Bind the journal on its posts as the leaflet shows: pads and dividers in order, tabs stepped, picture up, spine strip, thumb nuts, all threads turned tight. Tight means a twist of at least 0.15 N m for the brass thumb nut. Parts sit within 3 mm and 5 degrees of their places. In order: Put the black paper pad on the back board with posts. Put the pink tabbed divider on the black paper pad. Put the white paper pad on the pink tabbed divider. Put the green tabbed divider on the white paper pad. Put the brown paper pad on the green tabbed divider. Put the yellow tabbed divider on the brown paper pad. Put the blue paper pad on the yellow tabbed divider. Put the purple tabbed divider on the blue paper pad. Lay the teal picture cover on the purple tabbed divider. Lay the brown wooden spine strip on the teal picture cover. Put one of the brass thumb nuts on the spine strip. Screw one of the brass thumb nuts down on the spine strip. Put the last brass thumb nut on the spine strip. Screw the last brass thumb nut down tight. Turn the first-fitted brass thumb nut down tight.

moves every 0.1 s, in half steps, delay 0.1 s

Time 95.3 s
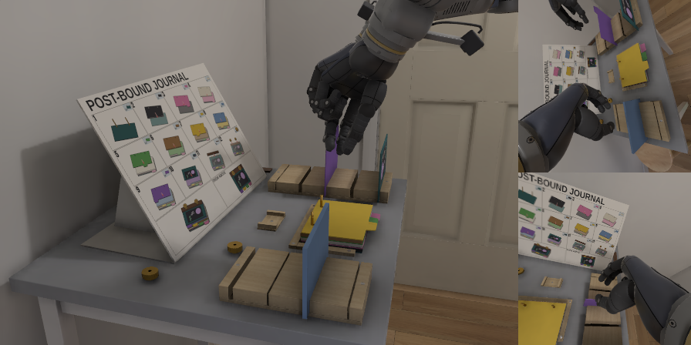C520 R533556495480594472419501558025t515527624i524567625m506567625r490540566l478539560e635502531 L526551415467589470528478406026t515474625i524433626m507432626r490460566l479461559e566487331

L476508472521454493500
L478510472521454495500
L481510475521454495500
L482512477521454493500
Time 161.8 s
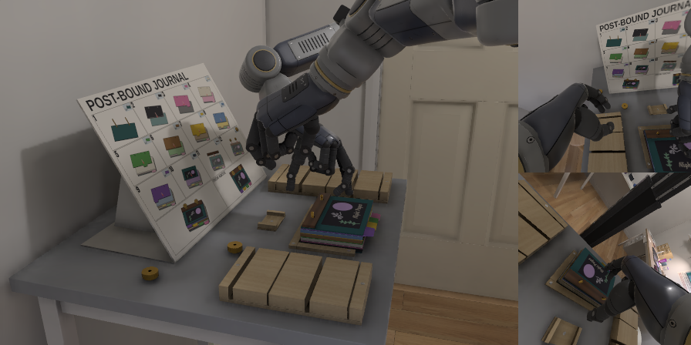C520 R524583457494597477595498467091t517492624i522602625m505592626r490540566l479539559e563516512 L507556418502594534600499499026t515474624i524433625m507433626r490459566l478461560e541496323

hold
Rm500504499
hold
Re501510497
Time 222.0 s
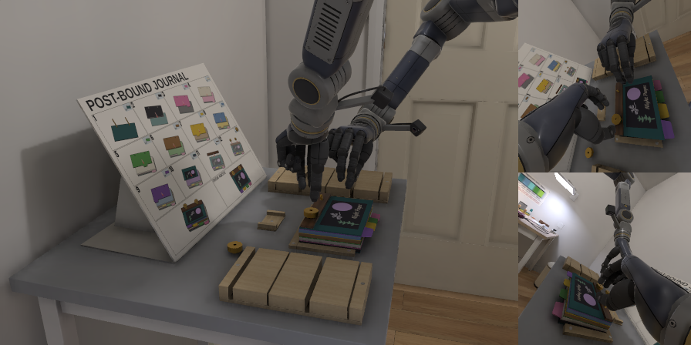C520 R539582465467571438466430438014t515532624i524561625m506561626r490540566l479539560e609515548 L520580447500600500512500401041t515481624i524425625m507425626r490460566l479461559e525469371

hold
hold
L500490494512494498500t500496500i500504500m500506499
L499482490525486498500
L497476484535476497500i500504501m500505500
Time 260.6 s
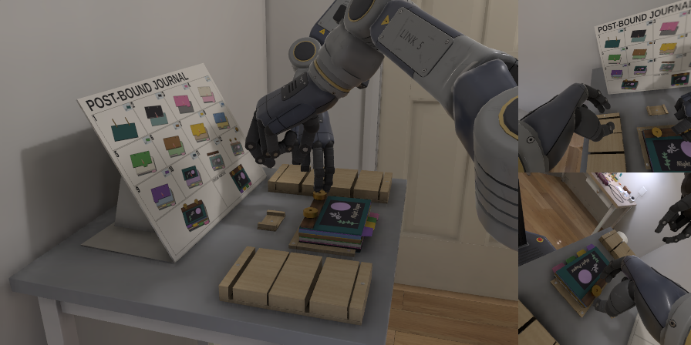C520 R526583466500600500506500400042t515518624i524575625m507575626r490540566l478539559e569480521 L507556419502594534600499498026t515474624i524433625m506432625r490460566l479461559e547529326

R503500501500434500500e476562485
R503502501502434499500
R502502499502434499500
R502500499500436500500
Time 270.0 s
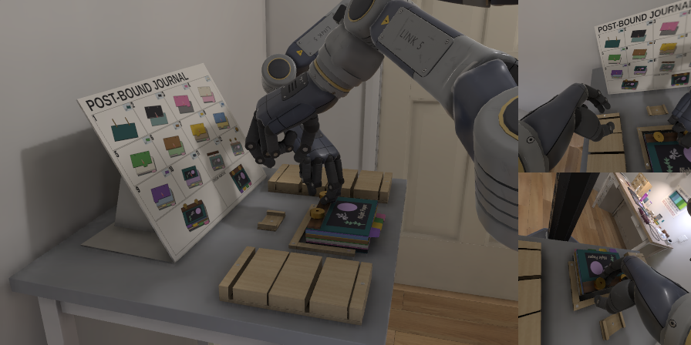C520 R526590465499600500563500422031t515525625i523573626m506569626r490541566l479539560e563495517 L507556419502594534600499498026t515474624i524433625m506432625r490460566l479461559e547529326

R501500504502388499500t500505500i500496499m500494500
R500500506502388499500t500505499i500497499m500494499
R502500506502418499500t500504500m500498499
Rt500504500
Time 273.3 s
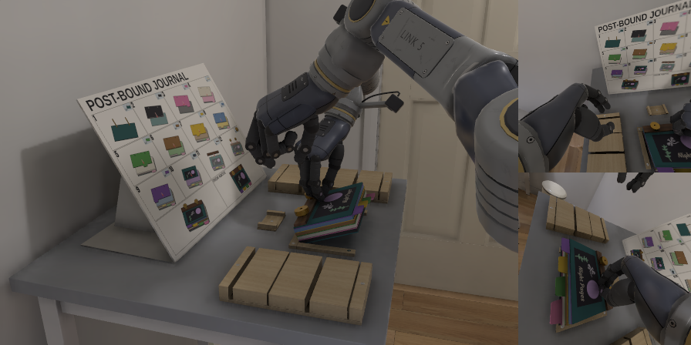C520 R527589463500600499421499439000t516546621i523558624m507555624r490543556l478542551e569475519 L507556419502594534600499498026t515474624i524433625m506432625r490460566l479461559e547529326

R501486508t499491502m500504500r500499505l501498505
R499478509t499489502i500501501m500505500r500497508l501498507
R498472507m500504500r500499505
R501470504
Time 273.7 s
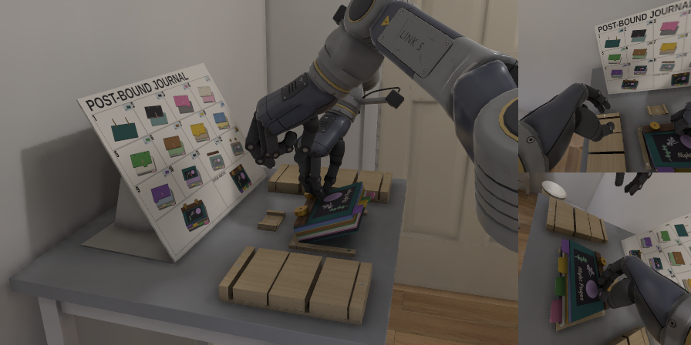C520 R527586463500600499421500439007t515537623i524561625m507559625r490541561l478540555e570472519 L507556419502594534600499498026t515474624i524433625m506432625r490460566l479461559e547529326

R504474501r500500502l500500502
hold
R503496501r500500502
Rr500500502l501500501
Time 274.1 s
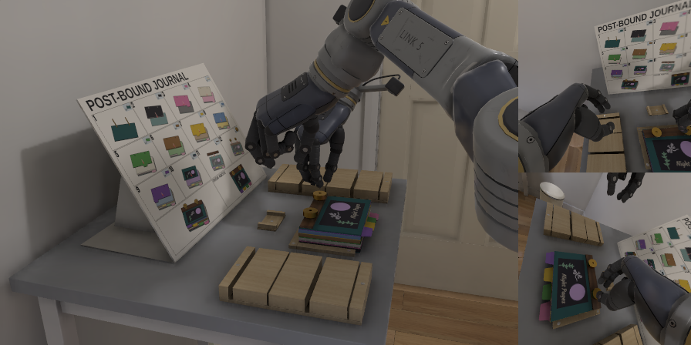C520 R527582464500600499420499439013t515534624i523561626m507561625r490541564l478539558e572467518 L507556419502594534600499498026t515474624i524433625m506432625r490460566l479461559e547529326

hold
R502500499500496500500t500493501i500506500m500506500r500499501
R501500502500486500500t500485501i500514500m500514500
R501500504500472500500t500487500
R502500506500456500500
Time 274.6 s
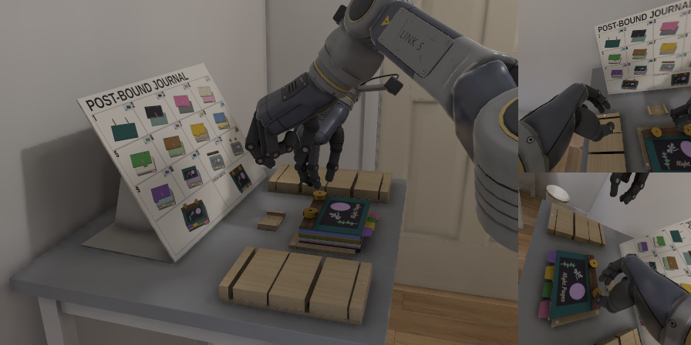C520 R526582464500600499425500434032t515523625i523571626m507571625r490540566l479539559e573468519 L507556419502594534600499498026t515474624i524433625m506432625r490460566l479461559e547529326

R501502504500444500500
R501502504500440500500
R501500504500438500500
R501500502500438500500
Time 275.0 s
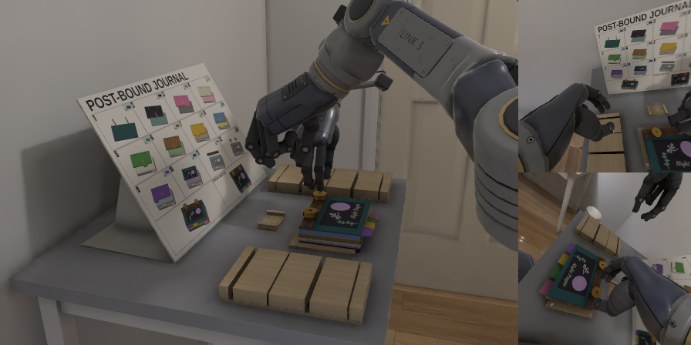C520 R526582465500600500460500409041t515519624i523575626m507575625r490540566l479539559e575476526 L507556420502594534600499498026t515474624i524433625m506432625r490460566l479461559e547529326

R501502502500438500500
R503502501499438498500
R503502501499440498500
R503502501500440500500
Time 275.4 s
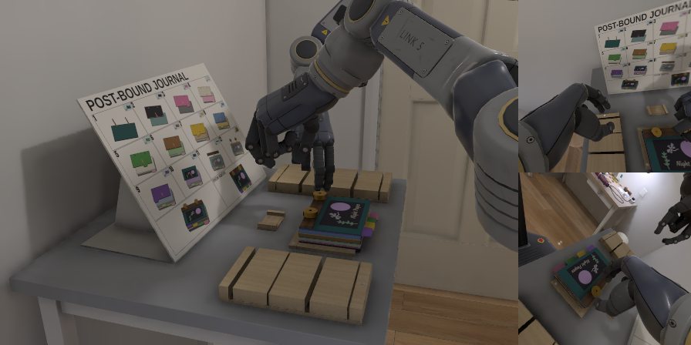C520 R526583465500600500506500400041t515519624i523575626m507575625r490540566l479539559e572484526 L507556419502594534600499498026t515474624i524433625m506432625r490460566l479461559e547529326

R503500501500438500500
R503500501500438500500
R503502501500438500500
R501502502502438499500e471528457
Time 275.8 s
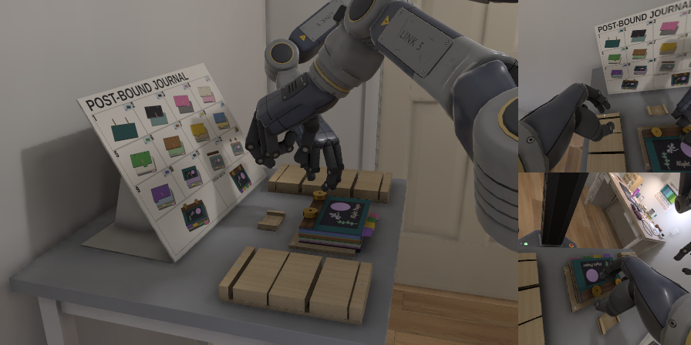C520 R526583466500600499551500414041t515519624i523575626m507575625r490540566l479539559e566490520 L507556419502594534600499498026t515474624i524433625m506432625r490460566l479461559e547529326

R501502502502442499500e475536462
R501500502500452500500
R503500503500464500500
R503502501500474500500
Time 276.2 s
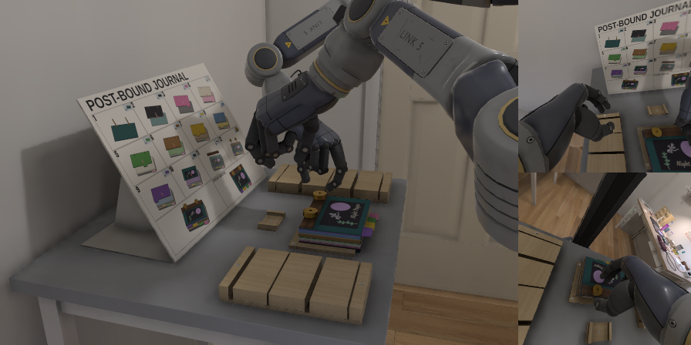C520 R525583466500600499581500442041t515519624i523575626m507575625r490540566l479539559e560496512 L507556419502594534600499498026t515474624i524433625m506432625r490460566l479461559e547529326

R503502501500482500500
hold
R503498501503498501500
hold
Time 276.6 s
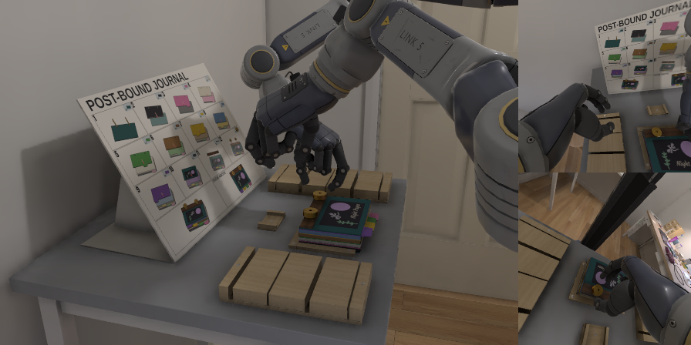C520 R526584466500600500587500451041t515519624i523575626m507575625r490540566l479539559e558497508 L507556419502594534600499498026t515474624i524433625m506432625r490460566l479461559e547529326

R503498501500500500500
hold
hold
R504504499
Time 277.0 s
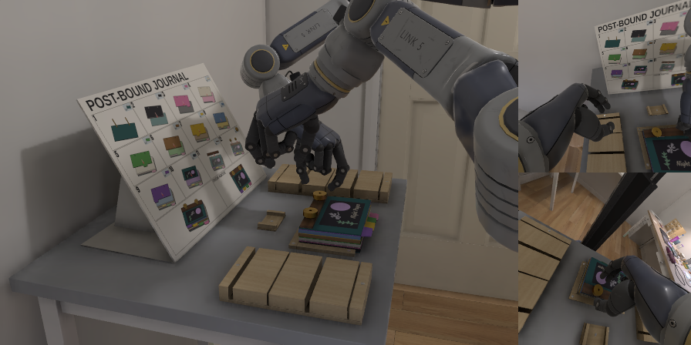C520 R526584466500600500587500451041t515519624i523575626m507575625r490540566l479539559e558496508 L507556419502594534600499498026t515474624i524433625m506432625r490460566l479461559e547529326

R503510497
R503516497500498500500
R504518499
R504518499
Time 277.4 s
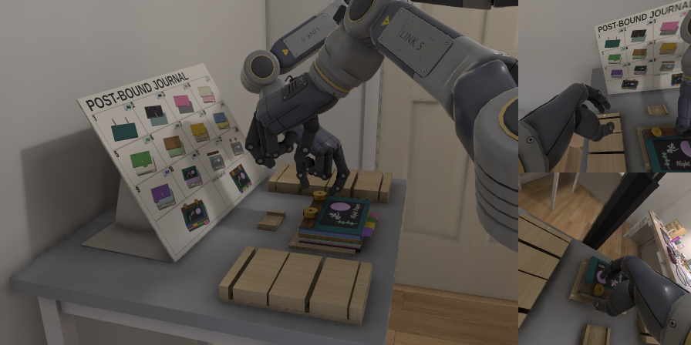C520 R526587466500600500588500452041t515519624i523575626m507575625r490540566l479539559e558498507 L507556419502594534600499498026t515474624i524433625m506432625r490460566l479461559e547529326

R502514499
R503508501
R503506501
hold
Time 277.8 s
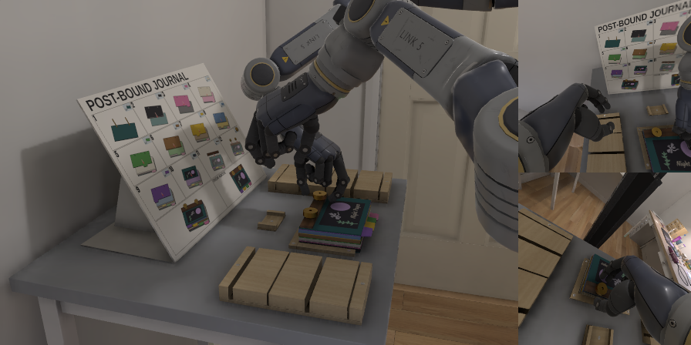C520 R526589466500600500588500452041t515519624i523575626m507575625r490540566l479539559e558500507 L507556419502594534600499498026t515474624i524433625m506432625r490460566l479461559e547529326

hold
Rt500504500i500495500m500496500
Rt500505500m500495500
Rt500505500i500494500m500495500
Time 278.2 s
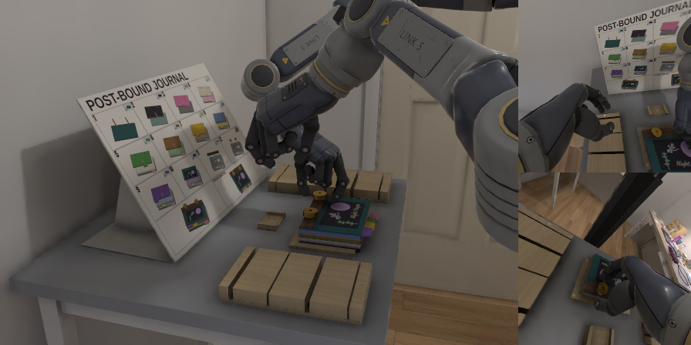C520 R526590466500600500588500452036t515521624i523572626m507573625r490540566l479539559e558501506 L507556419502594534600499498026t515474624i524433625m506432625r490460566l479461559e547529326

Rt500504500i500494500m500495500
Rt500503500i500494500m500495500
Rt500503500i500494500m500495500
Rt500504500i500494500m500495500
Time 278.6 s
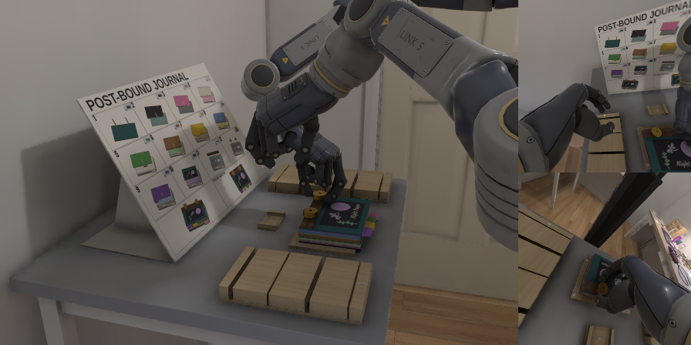C520 R526590466500600500588500452025t515526624i524565626m506566625r490540566l479539559e558501506 L507556419502594534600499498026t515474624i524433625m506432625r490460566l479461559e547529326

Rt500504500i500499500m500495500
Rt500504500m500499499
Rt500503499i500496499m500498499r500500499
Rt501507498i499492498m500496498r500500497l500500498
Rm499495498
Rt501507498m499494498r500500497l501500497
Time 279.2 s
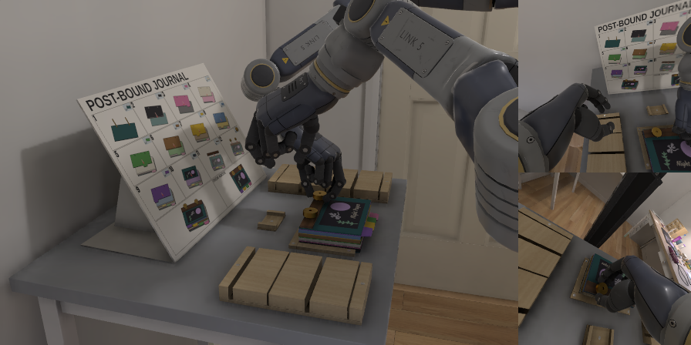C520 R526590466500600500588500452019t515529624i524562626m507564625r490540565l479539559e558501506 L507556419502594534600499498026t515474624i524433625m506432625r490460566l479461559e547529326

R504500499r500500497
R506500498r500500497l501501498
Rt501508498m500497499r500500497l500500498
hold
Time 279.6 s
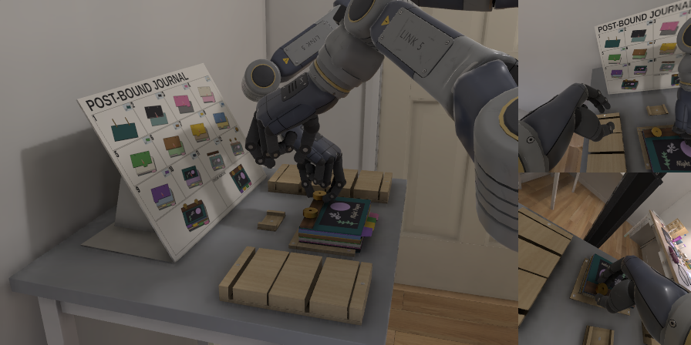C520 R526590466500600500588500452019t515528624i524561626m506562625r490540562l479540556e558501507 L507556419502594534600499498026t515474624i524433625m506432625r490460566l479461559e547529326

Ri499496499r500501497l500500498
hold
hold
Rr500501499l500501499
R503498501500498500500t500505499i500498499m500499499
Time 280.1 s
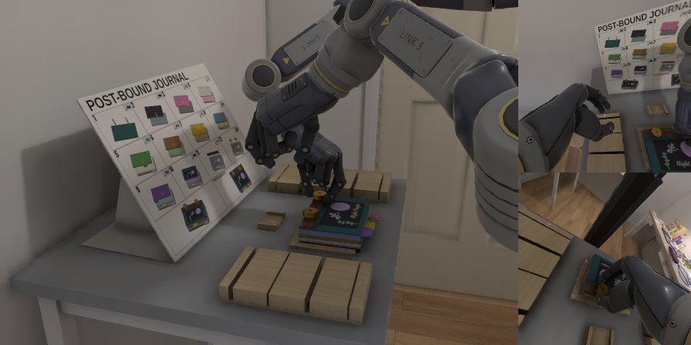C520 R526590466500600500588500452019t515528624i524561626m506562625r490541558l479540553e558500507 L507556419502594534600499498026t515474624i524433625m506432625r490460566l479461559e547529326

R503498501500496500500t500501500i501500500m500499500r500500501l500500501
R502498499500480500500t501504499i500497499r500499508l501498507
R500500500500456500500t501509499i499494499m500496499r500500506l501499505
R499500503500440500500t501511497i498493498m500495498r500501500l500501500
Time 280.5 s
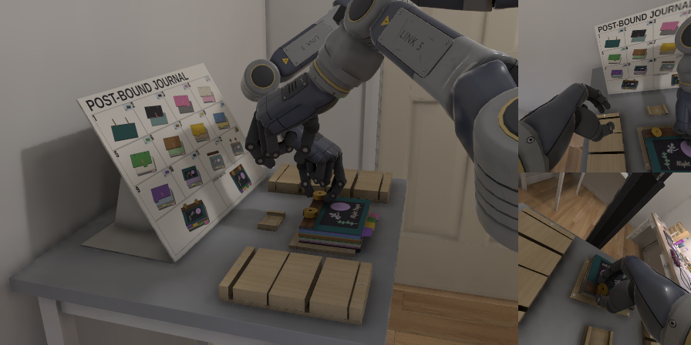C520 R526590465500600500591500458020t515527624i524561626m506562625r490540560l479540555e557501505 L507556419502594534600499498026t515474624i524433625m506432625r490460566l479461559e547529326

R499498503501436502500t500511497r500500497l500500497
R501498502501452502500t500512497i498492498m500494498r500500497l500500498
Rt500513497i499491497m500494497r500500497l500501498
R501500502500522500500m500493497l501501498
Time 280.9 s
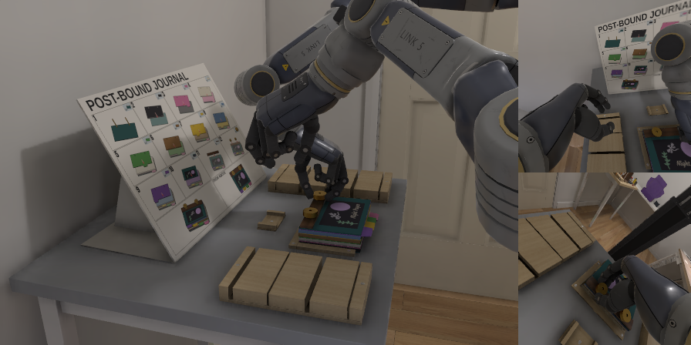C520 R526590466500600500600500499018t516529624i524562626m506562625r490541561l479540555e554501496 L507556419502594534600499498026t515474624i524433625m506432625r490460566l479461559e547529326

R501500502500570500500t499511497i499492497m500494498r500501497l500501498
R501500502501602502500t500510497i498493498m500495498l500501498e527498573
R501500502501612502500t501511497m500494498
R501500502498614501500t502513497i498492498m500493497r499501499
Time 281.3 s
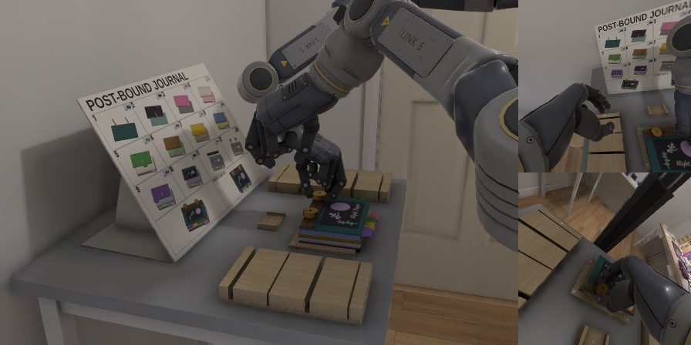C520 R526590466500600501585500448018t514529624i524561626m506563625r490542557l478542552e559500510 L507556419502594534600499498026t515474624i524433625m506432625r490460566l479461559e547529326

R501500502498616501500i498491497m500492497l500500499
R501500502501616502500e561468581
R501500502501616502500t501513496r500501499
R501500502499616503500
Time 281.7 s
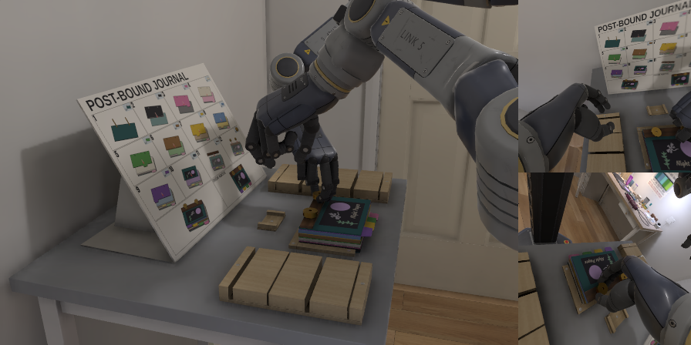C520 R526590465500600501526501403018t515529624i524561626m507562625r490542556l478542551e569496524 L507556419502594534600499498026t515474624i524433625m506432625r490460566l479461559e547529326

R501500502499616503500
R501500504498600501500
R501500504500568500500t503514496i498493498
R501500502500548500500
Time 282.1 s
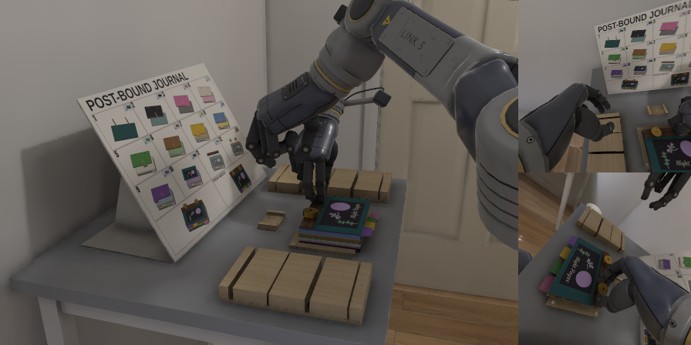C520 R526590465500600500446500416017t514529624i524560625m507562625r490543556l478542551e574483528 L507556419502594534600499498026t515474624i524433625m506432625r490460566l479461559e547529326

R501500502501542502500t503512497i499493498m499494497
R503498501501540502500t502514496e482472464
R503498501500542500500t502513497e484488472
R500498500500562500500t501510498i499494498m500496498e482496472
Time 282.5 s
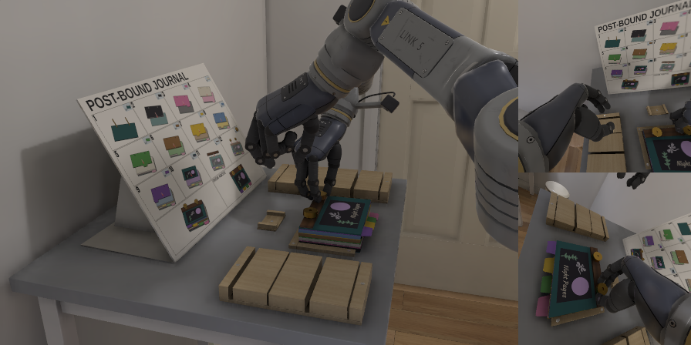C520 R526590466500600499421500439018t515529624i524561626m506562625r490543556l478542551e570475520 L507556419502594534600499498026t515474624i524433625m506432625r490460566l479461559e547529326

R500498500501586502500e478516478
R501498502503600501500t502511497e477544489
R503500501502604499500t502513496i498494498m500495498
R502500499502606499500t502515496i498493498m500494498e467576477
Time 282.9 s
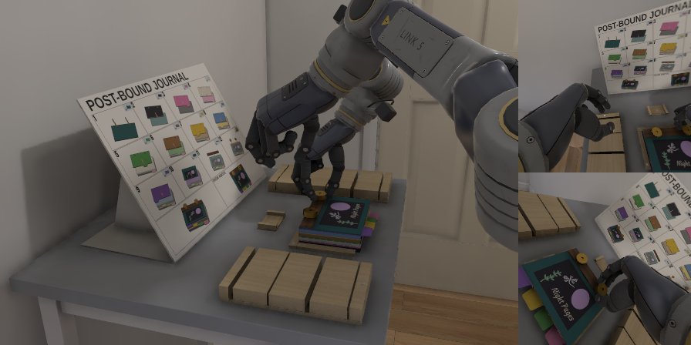C520 R526590466499600499400499495018t515528624i525560625m506562625r490543556l478542551e566479517 L507556419502594534600499498026t515474624i524433625m506432625r490460566l479461559e546529326

R500500500500608500500e473596482
R503500501500588500500
R504500501502546499500
Rt503512497m500495498
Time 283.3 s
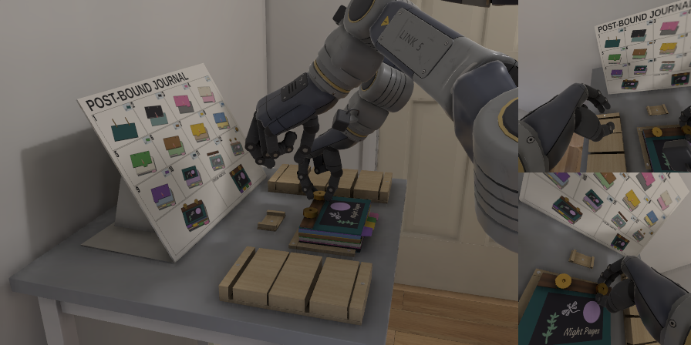C520 R526590466500600500424500565017t515529624i524561626m506562625r490543556l478542551e560496512 L507556419502594534600499498026t515474624i524433625m506432625r490460566l479461559e547529326

Rt502510497i498493497
Rt502512497m500494498
Rt502514496i498491497m500493497e504516511
R502500499e516548530
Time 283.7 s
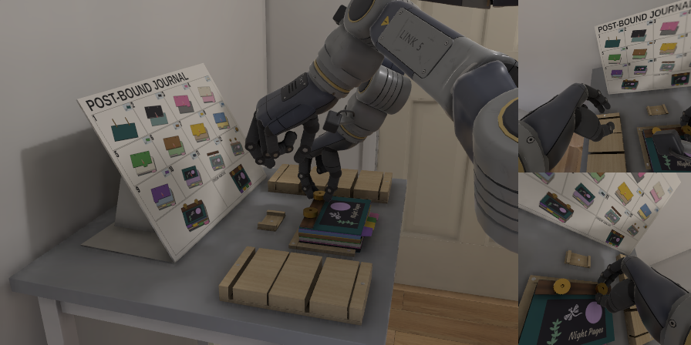C520 R526590466500600500428500569018t515529624i524561625m506562625r490543556l478542551e560497511 L507556419502594534600499498026t515474624i524433625m506432625r490460566l479461559e547529326

Re525574538
Re533586535
Re537588528
Re535580518
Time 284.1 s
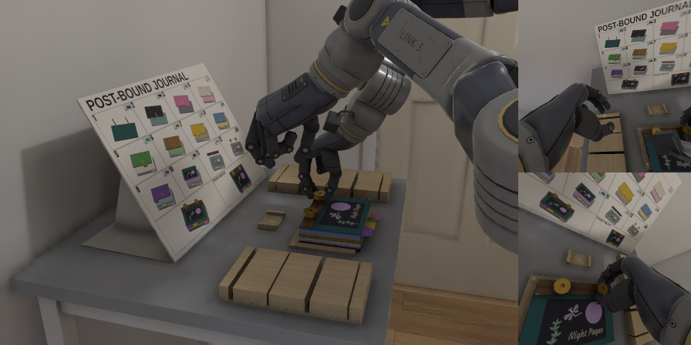C520 R526590466501600500428500569018t515529624i524561626m506562625r490543556l478542551e564511517 L507556419502594534600499498026t515474624i524433625m506432625r490460566l479461559e547529326

Re537580511
R502498499e541582503
Re543582496
Rt502512497i499493498m499495498e545578489
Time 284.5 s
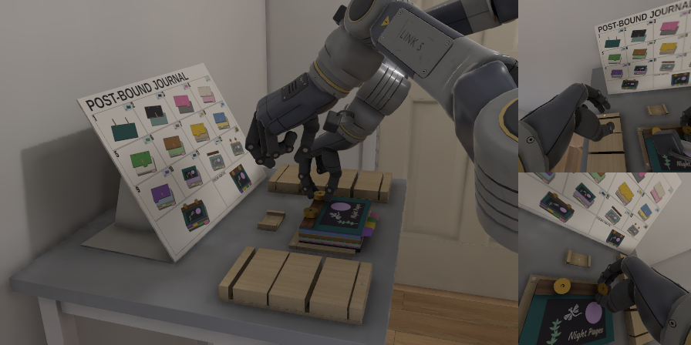C520 R526590466501600500428500569017t515529624i524561626m506562625r490543556l478542551e573529520 L507556419502594534600499498026t515474624i524433625m506432625r490460566l479461559e547529326

Rt502510498i499494498m500496499e545574483
Re545570477
Re545566470
Re535548473
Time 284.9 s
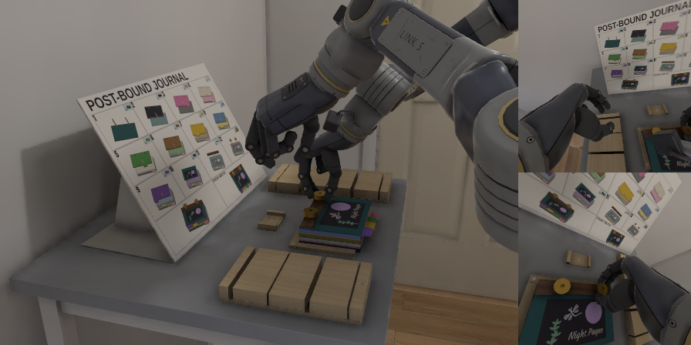C520 R526590466501600500428500569018t515529624i524561626m506562625r490543556l478542551e583546516 L507556419502594534600499498026t515474624i524433625m506432625r490460566l479461559e547529326

Rt502512497i498493498m499494498
Rt502510497i499494498m499495498
hold
hold
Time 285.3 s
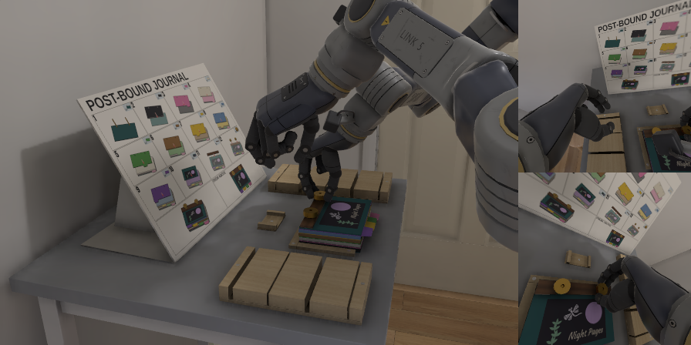C520 R526590466500600500428500569018t515529624i524561626m506562625r490543556l478542551e587552512 L507556419502594534600499498026t515474624i524433625m506432625r490460566l479461559e547529326

Rt501507499i499496499m500497499 L509506503503508508500t500496500i500505500m500505500
R502500499498494501500t500502500i500499500m500499500 L520512508505518515500
R503498501498458501500t500499500i500501500m500501500 L529518511505528522500t500496500i500505500m500505500
R504500501500420500500t500498500i500503500m500503500e545476572 L536524513507536527500t500496500i500503500m500503500
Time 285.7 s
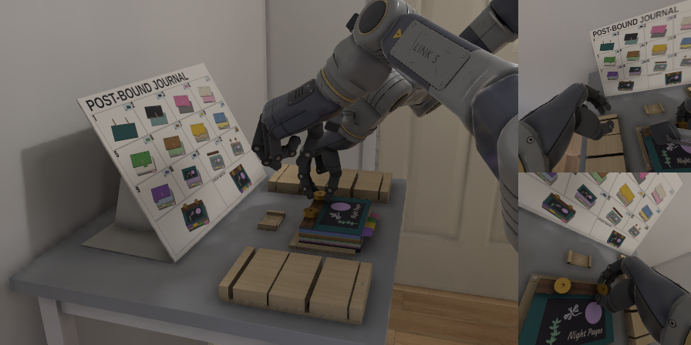C520 R526590466500600500424500564019t515528625i524561626m505562625r490543556l478542551e588552513 L509558421498593536599507488019t515471624i524437625m506437625r490460566l479461559e551531324

R505500503500404500500t500497500i500504500m500504500 L539528516510540530500t500501500i500501500m500501500
R505498503500402500500t500495500i500507500m500506500r500499501l500500501e544444582 L539528516511540532500t500495499i500503499m500503499r500500499l500500499e575506465
R503498501498402501500t500492500i499512500m500510500r500498504l500499504 L539528516511540532500t500498500i500501500m500501500r500500501l501500500
R502500499497402499500t500494500i499509500l500499503e512410568 L537528515510540530500t500496499i500502499m500502499r500500499
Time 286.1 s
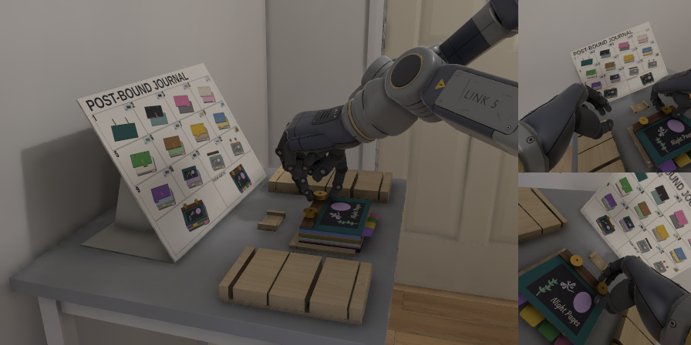C520 R526590466500600501400500498030t515523625i524568626m506568625r490542557l478542551e597543529 L517564424488589544587531461012t515467624i524440625m506440625r490460565l479461559e566535317

R503500501498414501500m501505500r500499506l501498505 L532524513509534527500t501491498i499505499m500504499r500500497l500499498
R501498502498426501500l500500503 L528522510508530523500t500501501i500499501m500499501r500500501l500500501
R502498499497432499500r500499504l500500503 L527520510507528521500i500497501m500498501r500500501l500500501
R501496502498436501500r500500502 L526518508507528521500r500500502
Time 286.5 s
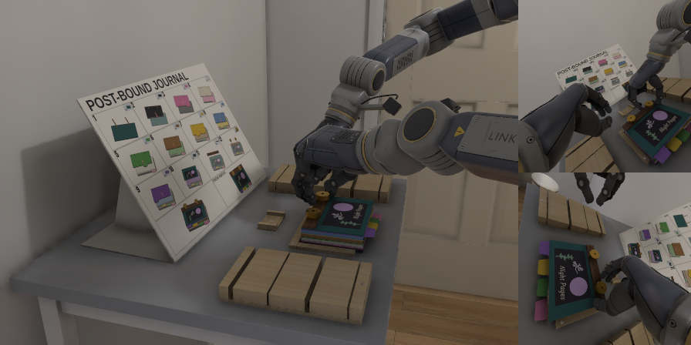C520 R526590466501600500421501439043t516518625i523576626m506575625r490541563l478540557e597524540 L523569428484583553566549444008t516464624i523441625m506441625r490460565l479461559e576534313

R499498503500438500500i501498499r500500502 L524518509506526519500
R502498499500436500500t492502499i502496499r500500502l501500501 L524518509506526519500
R503498497500422500500t488502500i504500500l501499502e485552473 L529522511508530523500
R507498496498406501500t484506500i505497500m500497500r500500499l501499501 L532526515508534529500
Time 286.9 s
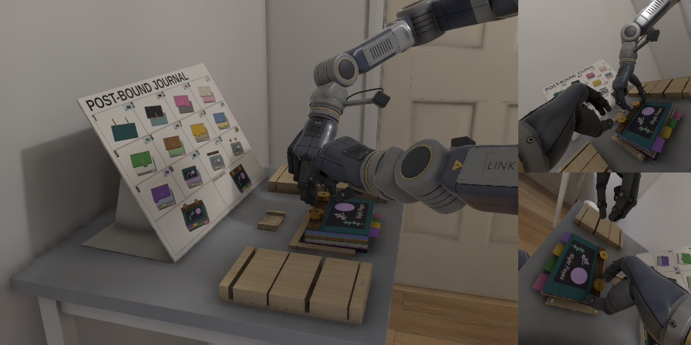C520 R525590467500600501456501410044t534518624i518580625m506575625r490540566l478540558e592518540 L528573430483577561545561435012t515467625i523439625m506440625r490460566l479461560e578533312

R511498496497396499500t487510499i504495500m500495499r500500497l500500498 L534536520507534527500
R504498499500398500500t497498500i501497500m500501500r500500501l500500501e422496444 L532546525507528521500
R501500497502398499500r500500502l500500501 L521550525504518511500
R500500500502398499500 L513548521
